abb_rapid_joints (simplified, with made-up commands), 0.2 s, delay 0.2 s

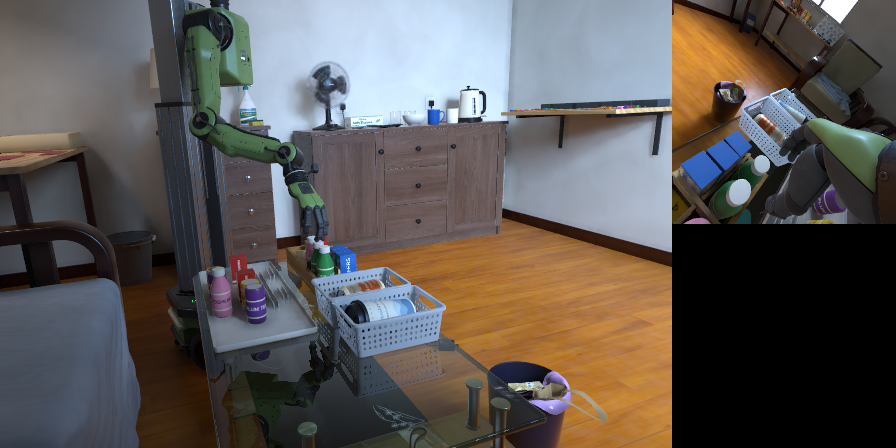R joints 7 26 69 -52 46, 474 -435 591, -6 0 -100, 72 -69 -4, 58, tips 15 10 124, 24 83 125, 6 84 125, -10 41 65. Torso joints 636. Base. Camera 822 -1561 903, -24 94 -24, 97 23 -4
MoveAbsJ [6.6,25.7,68.8,-51.9,45.6], v10, fine, tool0;
g_MoveTo 58.1;
Set_thumb [15.2,10.2,124.3];
Set_index [23.8,83.0,125.2];
Set_middle [5.8,83.7,125.4];
Set_ring [-9.8,40.5,64.8];
Set_torso [635.8];
Set_base [0.0,0.0,0.0];

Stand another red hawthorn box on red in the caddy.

MoveAbsJ [3.7,26.8,70.9,-60.8,62.0], v200, fine, tool0;
Set_thumb [15.3,9.6,124.3];
Set_index [23.8,83.1,125.1];
Set_middle [5.7,83.8,125.3];
Set_ring [-9.8,40.5,65.4];
